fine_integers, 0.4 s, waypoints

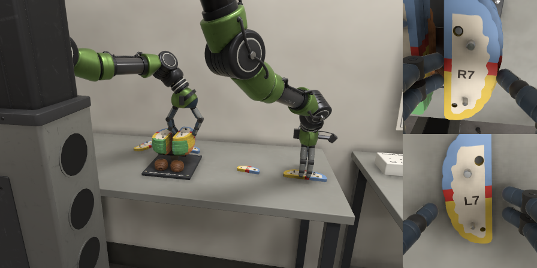R 474 -547 32, -1 0 -100, -100 7 1, 64, tips 0 -41 146, 12 40 147, -12 40 147. L 479 -133 133, 1 2 -100, 0 -100 -2, 52, tips 0 36 145, 12 -34 147, -12 -34 146. Base. Camera -474 -390 452, 93 19 -32, 20 -98 0
47382,-54679,3172,21319,-22982,-167,6434,0,-4134,14584,1152,3989,14654,-1152,4031,14684,47883,-13300,13333,-31232,-67,-84,5233,0,3566,14485,1152,-3381,14655,-1152,-3373,14644,0,0,0

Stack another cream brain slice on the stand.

47356,-54749,1547,21309,-22987,-138,4950,0,-3302,14588,1151,3185,14658,-1151,3225,14687,49261,-11415,17271,-31301,355,-104,5906,0,3821,14488,1151,-3699,14674,-1152,-3773,14642,-12,-5,-1
